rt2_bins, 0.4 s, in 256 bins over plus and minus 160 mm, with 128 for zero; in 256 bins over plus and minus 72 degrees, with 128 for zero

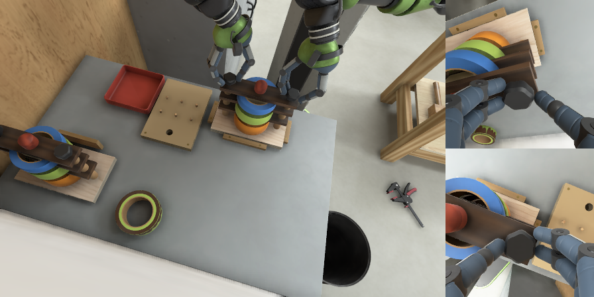R 427 -68 1010, 21 18 -96, 73 -69 3, 31, tips 0 -24 146, 12 24 147, -12 24 147. L 368 94 1011, 27 -4 -96, 5 100 -3, 32, tips 0 25 145, 12 -24 147, -12 -24 147. Base. Camera 820 149 1521, -38 -20 -91, -58 82 6

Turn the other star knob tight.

0 128 129 128 128 127 85 212 128 128 127 128 128 128 128 128 128 128 128 128 128 128 87 233 128 115 123 128 138 124 128 138 125 128 128 128
